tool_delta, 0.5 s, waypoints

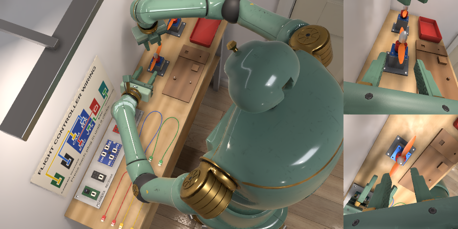R -160 1252 733, 1 100 0, 90 -1 43, 34. L -189 1330 660, 35 35 87, 93 1 -37, 48. Base. Camera 1427, -7 94 34, 100 7 0

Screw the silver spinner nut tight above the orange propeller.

R501500491500499498500 L501500490499500500500 B500500500
